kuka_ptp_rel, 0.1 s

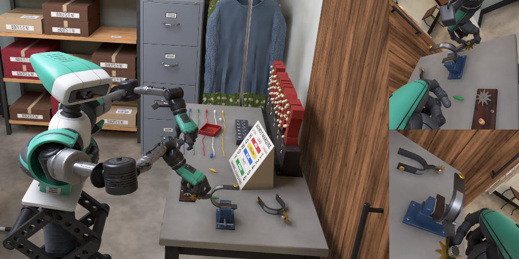R joints 115 42 -107 119 57 -84 100, 511 -118 109, 7 -2 -100, 94 -34 7, 10, tips 17 29 106, 19 64 108, 7 45 63, -10 42 56, -22 41 51. L joints 94 64 -72 117 96 -67 -1, 461 135 177, -1 0 -100, -58 82 0, 34, tips 15 -13 109, 15 -81 110, 6 -43 74, -10 -40 66, -21 -39 60. Torso joints 235. Base. Camera 438 -1522 1033, 4 91 -42, 100 -2 5

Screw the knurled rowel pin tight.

R: PTP_REL {A1 -0.64, A2 3.68, A3 -0.61, A4 -0.20, A5 1.49, A6 9.27, A7 -12.58}
R: GRIP(12.4)
R: SET_middle({middle_x 0.0, middle_y -1.2, middle_z 2.4})
R: SET_ring({ring_x 0.0, ring_y 0.7, ring_z 3.2})
R: SET_little({little_x 0.9, little_y -2.2, little_z 2.1})
L: PTP_REL {A1 -0.63, A2 0.02, A3 -0.43, A4 -0.04, A5 -0.40, A6 0.58, A7 -0.19}
L: GRIP(34.6)
SET_torso({t1 4.4})
